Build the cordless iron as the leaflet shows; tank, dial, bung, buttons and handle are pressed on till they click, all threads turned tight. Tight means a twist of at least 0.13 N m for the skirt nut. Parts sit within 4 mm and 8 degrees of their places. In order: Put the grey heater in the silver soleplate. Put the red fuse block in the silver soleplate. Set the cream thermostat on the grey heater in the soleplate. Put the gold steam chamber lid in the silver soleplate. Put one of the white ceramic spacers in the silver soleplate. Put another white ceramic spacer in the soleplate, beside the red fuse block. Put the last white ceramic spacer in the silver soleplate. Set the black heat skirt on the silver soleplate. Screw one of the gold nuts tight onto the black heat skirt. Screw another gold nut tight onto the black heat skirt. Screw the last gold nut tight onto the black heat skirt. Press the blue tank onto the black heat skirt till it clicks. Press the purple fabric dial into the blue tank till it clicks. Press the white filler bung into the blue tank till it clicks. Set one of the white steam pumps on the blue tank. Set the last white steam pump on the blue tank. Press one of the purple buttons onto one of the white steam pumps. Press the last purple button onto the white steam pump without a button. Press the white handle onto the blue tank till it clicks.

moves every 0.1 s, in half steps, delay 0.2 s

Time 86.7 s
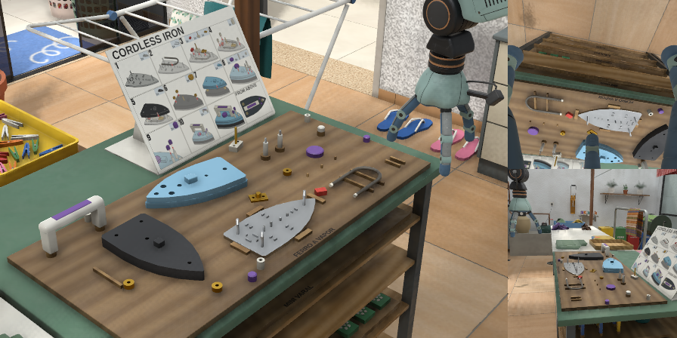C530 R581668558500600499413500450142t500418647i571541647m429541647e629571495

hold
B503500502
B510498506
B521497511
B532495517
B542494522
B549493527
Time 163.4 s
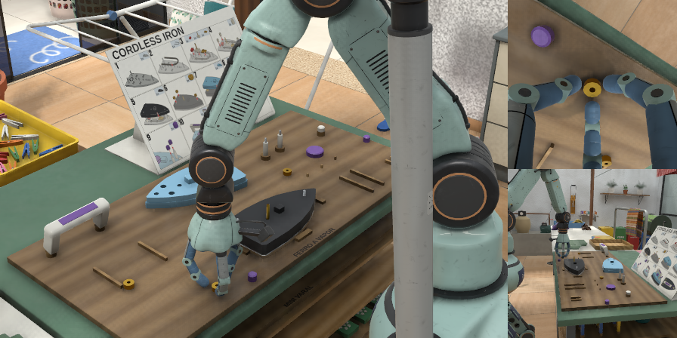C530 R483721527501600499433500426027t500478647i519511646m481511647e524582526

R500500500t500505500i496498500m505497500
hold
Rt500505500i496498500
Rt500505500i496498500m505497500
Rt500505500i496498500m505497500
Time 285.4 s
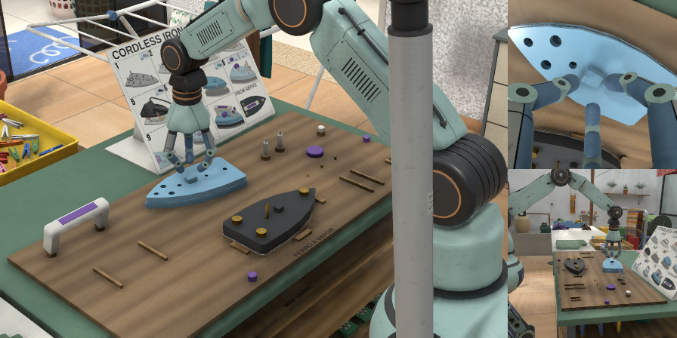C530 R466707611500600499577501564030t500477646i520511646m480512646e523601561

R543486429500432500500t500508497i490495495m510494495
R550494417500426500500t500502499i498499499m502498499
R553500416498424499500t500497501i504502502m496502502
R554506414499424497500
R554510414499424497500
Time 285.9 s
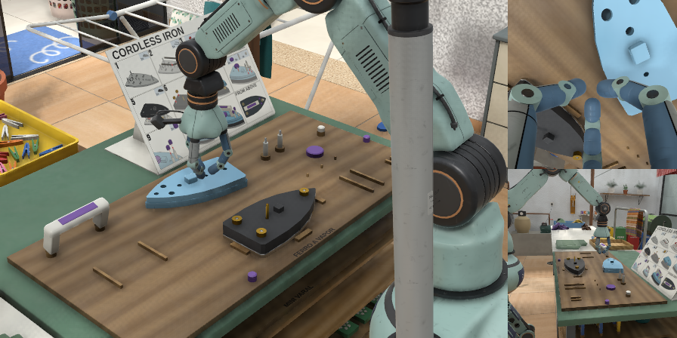C530 R477704593500600499525501597018t500482645i514508644m486508644e531587551

R551516415498424499500t500499501
R548522423498428499500
R537524438498438499500
R526522457498452499500
R514512478500474500500
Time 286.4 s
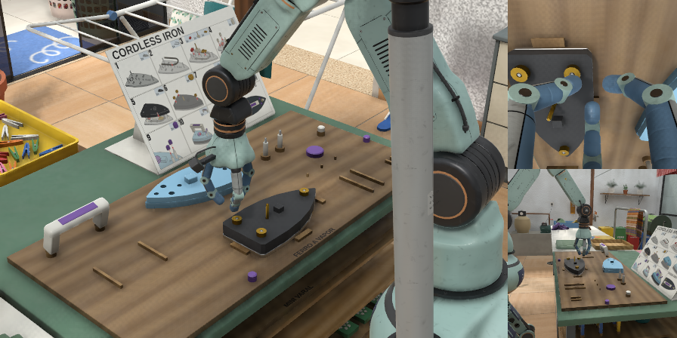C530 R490708573500600500464500593027t500478647i518510646m481511646e536579543

R505504494500492500500
R500500500
hold
hold
hold
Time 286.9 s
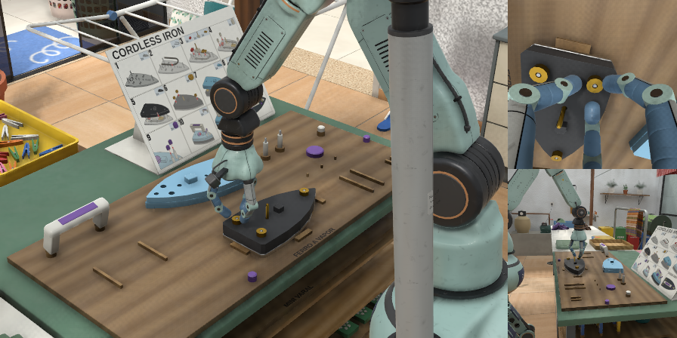C530 R492710569500600500449500586027t500478647i518510646m481511646e537578541

R497508501
R495516502
R497518503
R500516500
R501510498
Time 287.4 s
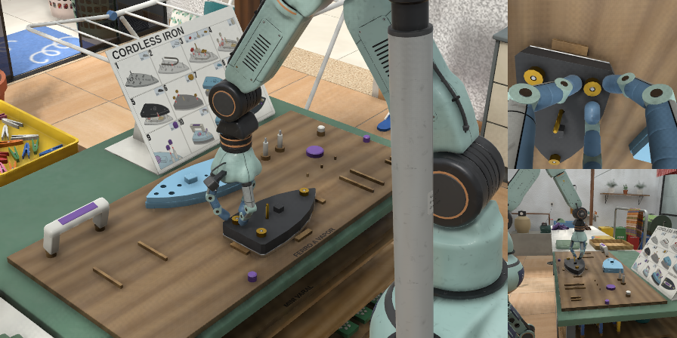C530 R491712569500600500449501586027t500478647i518510646m481511646e536579542

hold
hold
Rt500505500i496498500m504498500
hold
Rt500505500
Rt500505500i496498500m504498500
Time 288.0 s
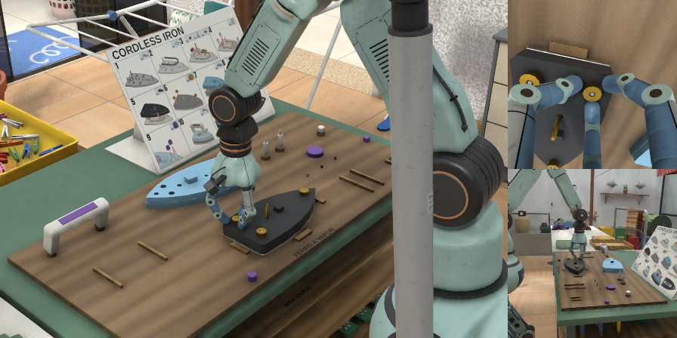C530 R491714569500600500449501586023t500481647i517510646m483510646e534580543

Rt500505500i496498500m504498500
Rt500500499i496498500m502499500
Rt500504498i496498498m504497498
Rt500509495i490494494m510494494
Rt500514493i485491490m516491490
Rt500514493
Rm515491491
Ri486491491
hold
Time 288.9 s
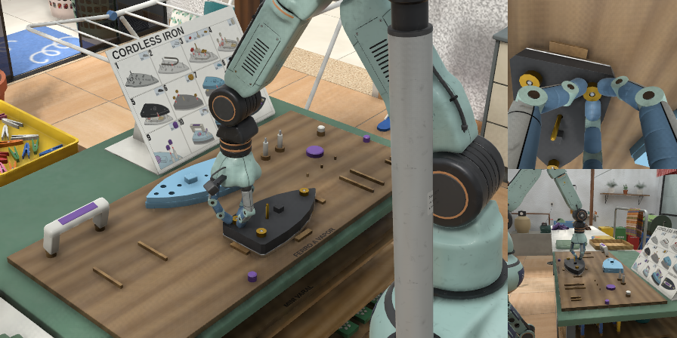C530 R491714569500600499449501586014t500485646i512508646m487508646e534580543

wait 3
R500500500502504501500m514490491
R500500500502528501500
R500498500500552500500
R500500500500562500500
R499500502500566500500m513489492
R497498501499566502500i483494491m511489493
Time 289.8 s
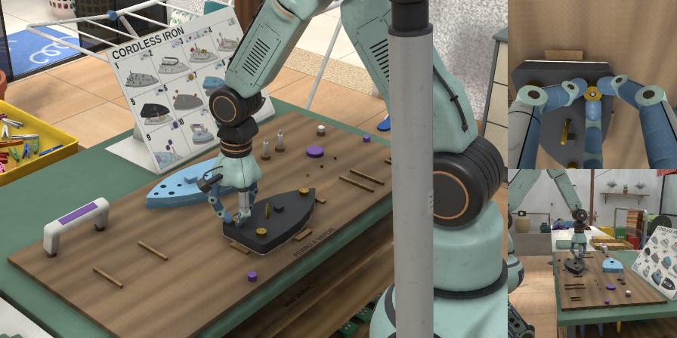C530 R492714569500600500472500596014t500485646i514506646m488509646e534580542

R497500501499566502500
R499500502500566500500t500511495i485499493m509489494
R502500501500560500500t500509496i487502495m506488495
R502500501500538500500t500510496i486503495m506487494
Rt500511495i484503494m507485493
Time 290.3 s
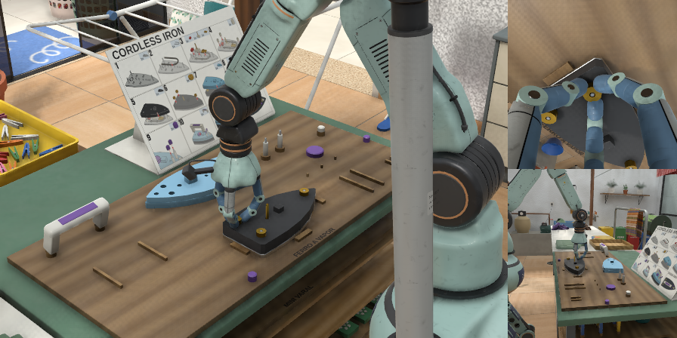C530 R491714569500600500537500593013t500486646i514502645m489510646e534580543

Rt500512494i482502493m509484492
Rt500513493i481502492m509483491
Rt500510495i487498494m509491494
Rt500503498i495501498m503496498
Rt500499500i501501500m499501500
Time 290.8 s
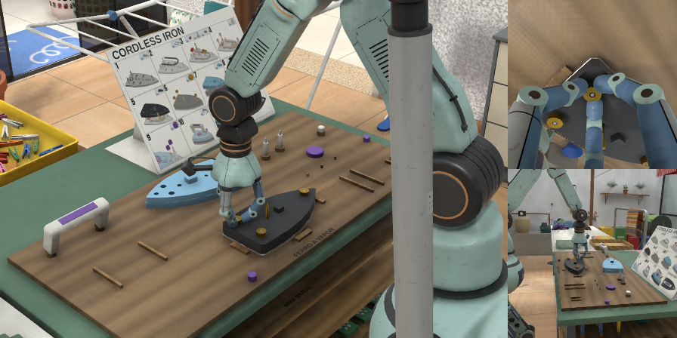C530 R491714569500600500543500590013t500486646i514502645m488510646e534580543

Rt500497500i503502500m497501500
R500500500t500495500i504503500m495502500
Rt500491500i506508500m491503500
Ri504508501m493501501
Rt500496500
hold
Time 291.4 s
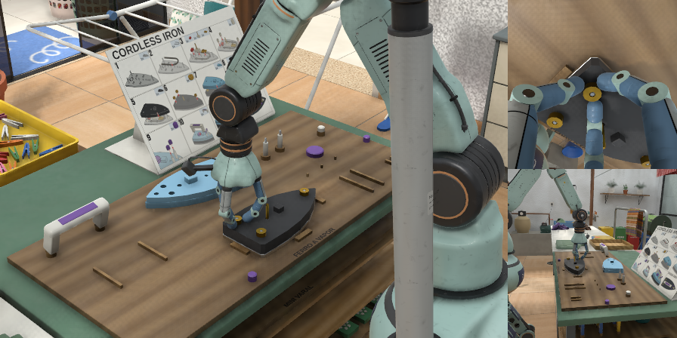C530 R491714569500600500543500590027t500478647i520507646m482513646e534580543

hold
R498482505500506500500i500501500
R491464516500514500500m499499500
R475466541500520500500
R459478567500522500500
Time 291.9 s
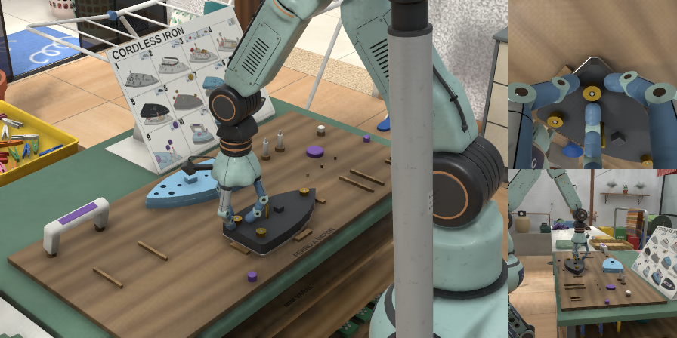C530 R491713569500600500544500590032t500476647i521511646m479513647e535580542

R450490583500524500500
R448494586500526500500
R448498586500526500500
R448500586500524500500
R449504585502524501500
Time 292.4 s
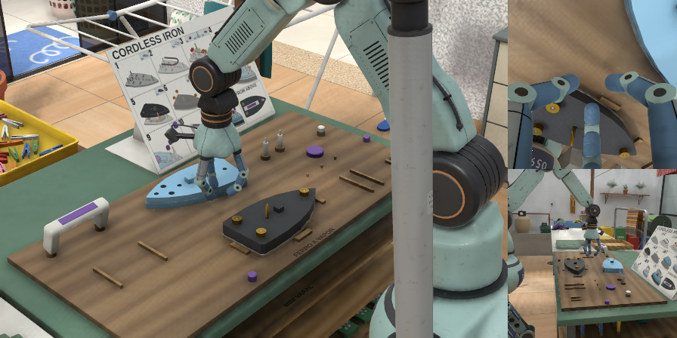C530 R480707587500600499562501578032t500476647i521512646m479512647e531585549

R451506581502524501500
R460506565502522501500
R473506547502516501500
R486504527502508501500
hold
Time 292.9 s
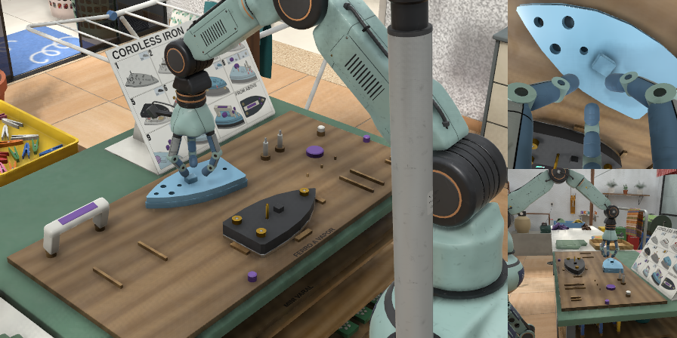C530 R467708608501600499578500563032t500476647i521512646m479512647e523599560

hold
hold
R499514497
R497530497
R499536497
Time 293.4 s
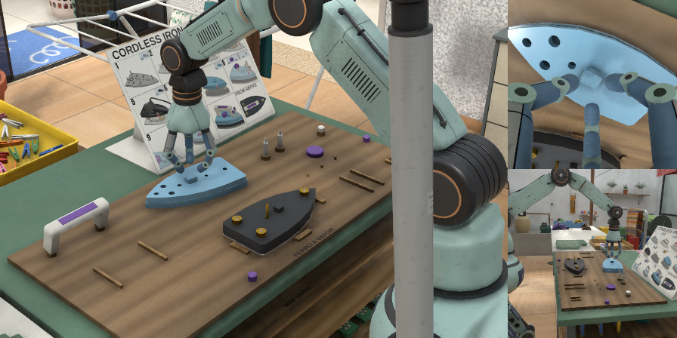C530 R466709612500600500580500560032t500476647i521512646m479512647e522602562

R500530500
R500518500
R500506500
hold
Rt500505500i496498500m504498500
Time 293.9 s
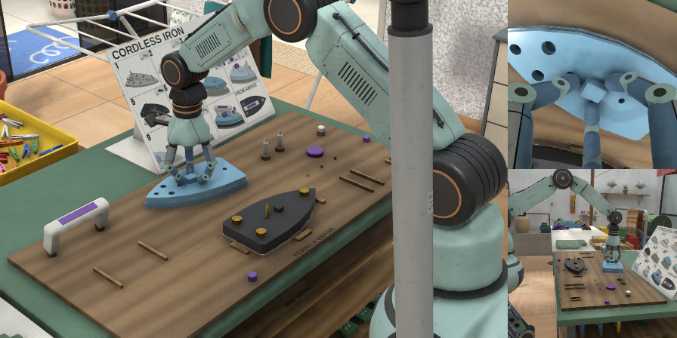C530 R466716611500600499580500560032t500476646i521512646m479512646e520605563

hold
Rt500505500i496498500m504498500
Rt500505500i496498500m505498500
Rt500505500i500501500m504498500
Rt500499500i501500500m504498500
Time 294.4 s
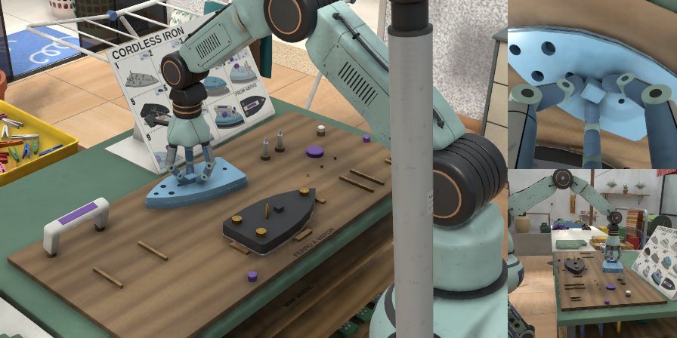C530 R466716611500600500580500560023t500481647i518510647m483510647e520605563

Rt500503498i495497498m505498498
R500502500t500509495i486492493m512493493
Rt500513495i483491492m514492492
hold
Rt500511495
Ri485492492m514492492
Ri484491492
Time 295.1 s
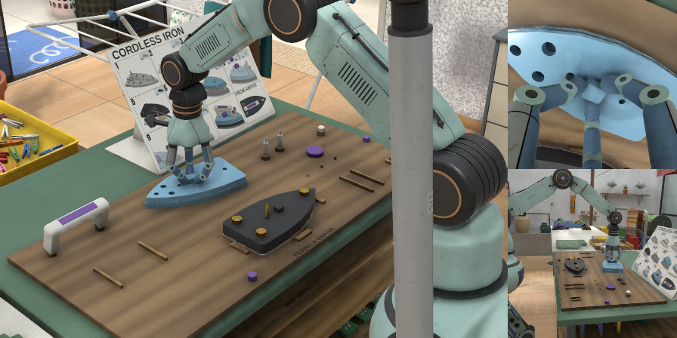C530 R465716611500600500580500560018t500484646i516509646m485508646e520605563

Rt500511495
Rt500511494i484491491m515492491
R500496500500490500500t500512494i483491491
R500488500500474500500m516491491
R503476499500454500500i482490490
R505468498500438500500t500512494m517491490
R511462494498430499500t500514493i480488488m519490489
R519458487498428499500
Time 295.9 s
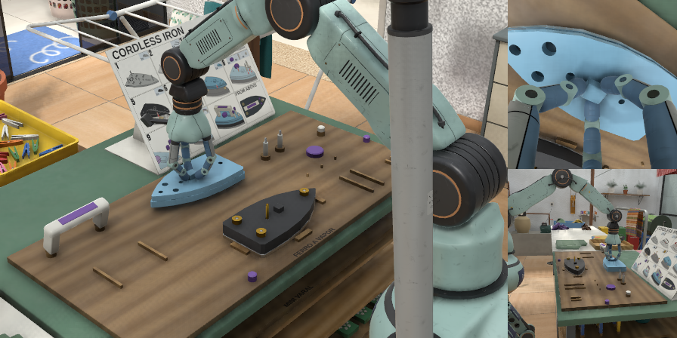C530 R466713611500600500563500578018t500484646i516509646m485508646e521604563

R526460481500428500500
R534464478500428500500
R539470476501428498500
R542476475499428497500
R543480473498428499500
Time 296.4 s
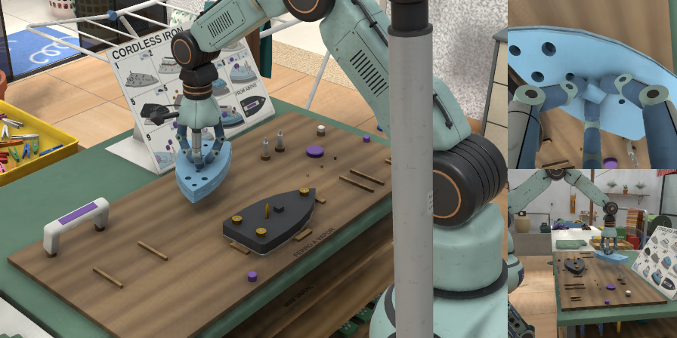C530 R473703607500600499500501600018t500484646i516509646m486508646e526594558

R543482471498428499500
R543484471500428500500
R544488469500426500500
R546490470499428497500
R545492472501426498500
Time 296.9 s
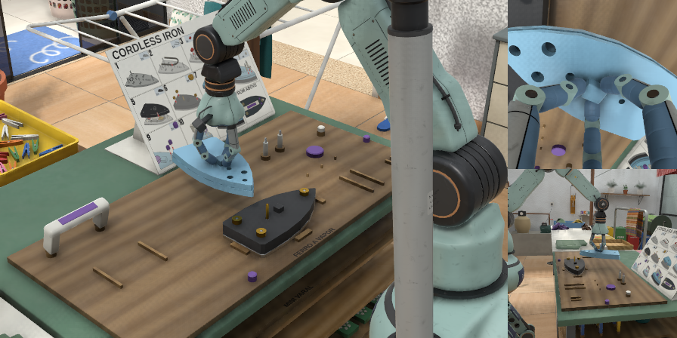C530 R484698599500600500437500578018t500484646i516509646m486508646e535585552

R546494470500426500500
R546494470498428499500
R546496470498428499500
R546498470500428500500
R546498470500428500500
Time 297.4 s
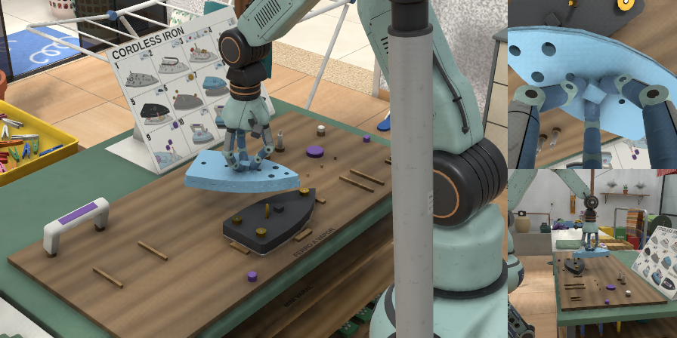C530 R497696591500600500402501520018t500484646i516509646m486508646e543577546

R543500471501426498500
R541502472499426497500
R535502476498428499500
R530502483500434500500
R523502488500448500500
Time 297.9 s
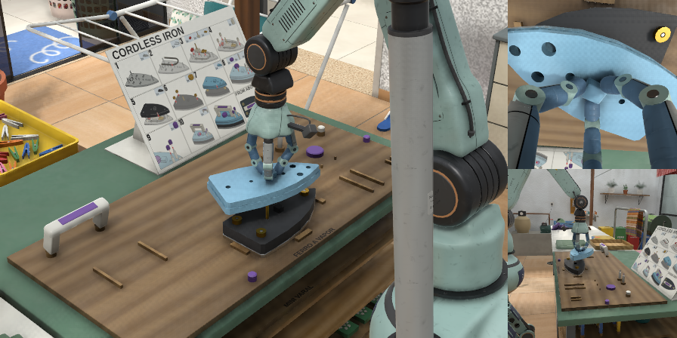C530 R509696583500600500412500453018t500484646i516509646m486508646e550572540

R515500491498464499500
R504500495
R501500498500496500500
hold
hold
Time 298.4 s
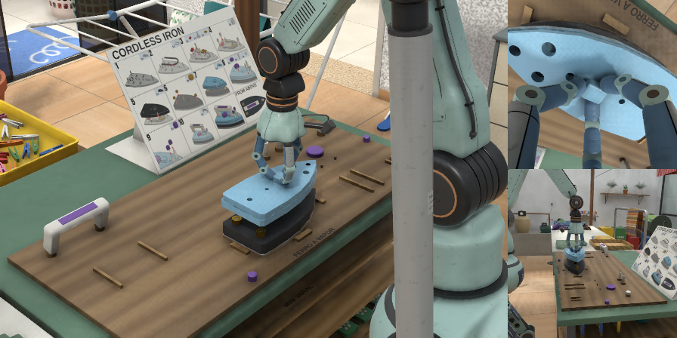C530 R513697581500600500433500426018t500484646i516509646m486508646e553571537

R501504503497500501500
R503508503
R503512503497500501500
R502514501
R500518500
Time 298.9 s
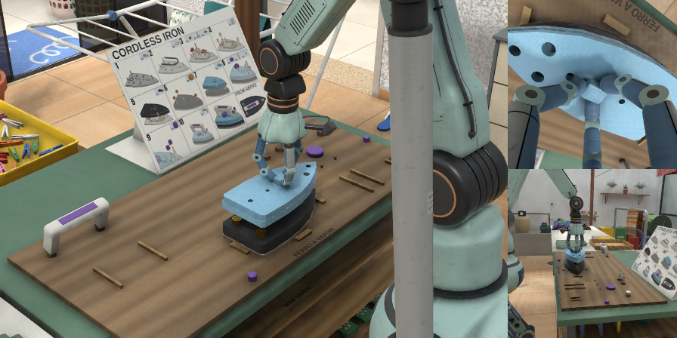C530 R513698581500600499433499426018t500484646i516509646m486508646e553571538

R500518500
hold
R500502500
Ri479490488m519491488
hold
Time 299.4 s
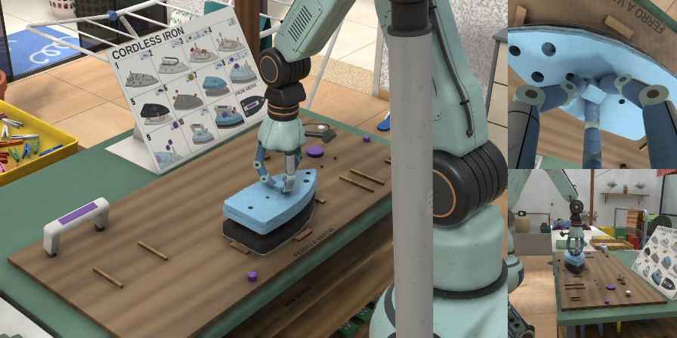C530 R513702581499600498433498426018t500484646i516509646m486508646e550572541

R500500500
R500508500
R500518500
R500520500
R500520500
R500516500
R500512500
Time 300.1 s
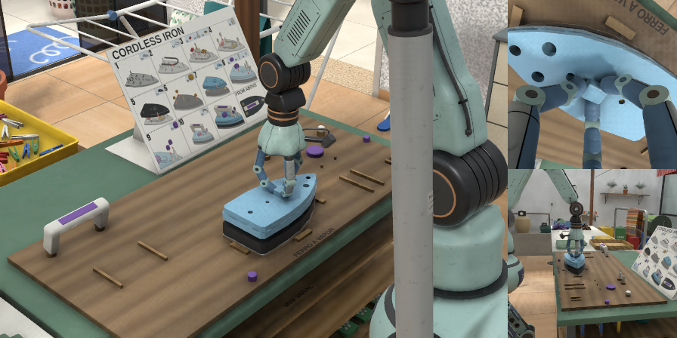C530 R513706581500600498433498426018t500485646i516509646m486508646e548574543

R500510500
R500512500
R500518500
R500522500
Ri481488489m519489489
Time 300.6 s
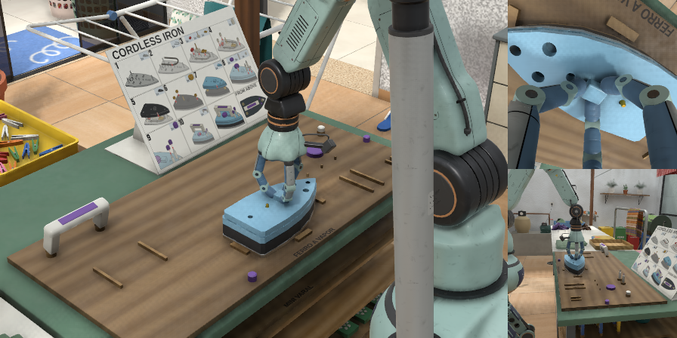C530 R513708581499600498433498426017t500485645i516510646m486508646e547575544

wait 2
R501512498
R501504498
R501496498
R501492498
R500492500
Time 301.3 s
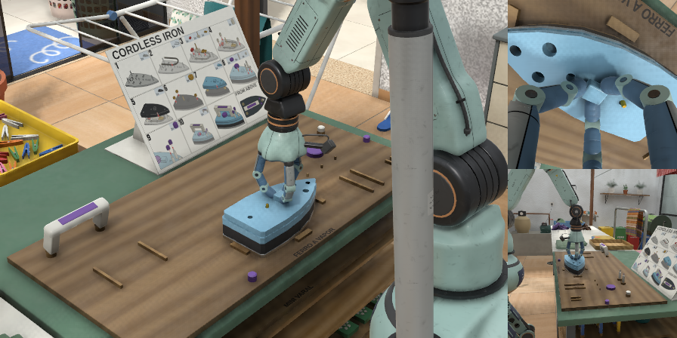C530 R513708581500600498433498426017t500485645i516509646m485508645e547575544

R500492500
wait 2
Rt500511495i485492492m514492492
Rt500504499i495497498m505497498
Rt500499500i501500500m499501500
R500496500t500497500i503501500m497502500
Rt500495499i504503499m496503499
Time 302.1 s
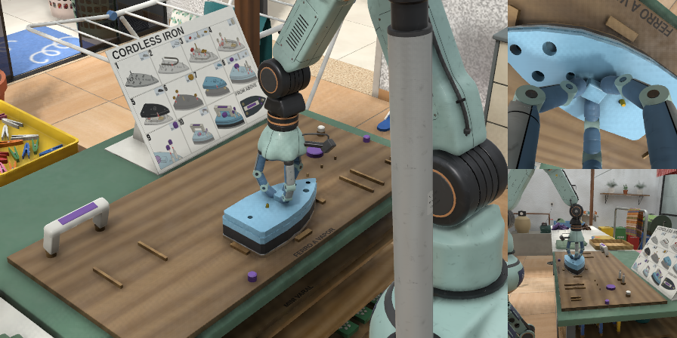C530 R513707581500600498433498426019t500483647i517509647m485508646e548574544

Rt500494500i504503500m495504500
Ri502502500
Rm498502501
hold
Rt500499500
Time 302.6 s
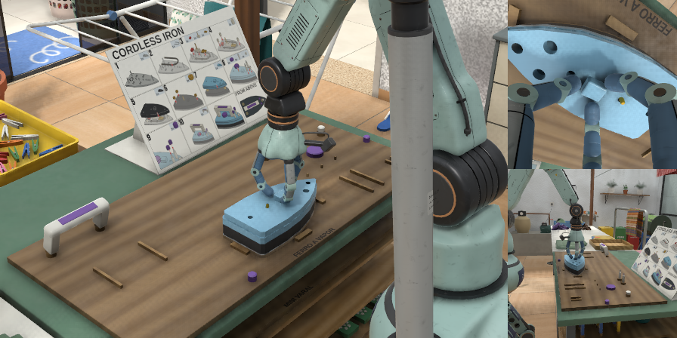C530 R513707581499600498433498426031t500477646i521512646m480511646e548574543

R501496503t500493500i505503500m495503500
R503480508500506500500t500491500i507504500m492504500
R506464520500512500500i507504500m493504500
R518464552500520500500
R528476585500524500500
R531488602499524497500
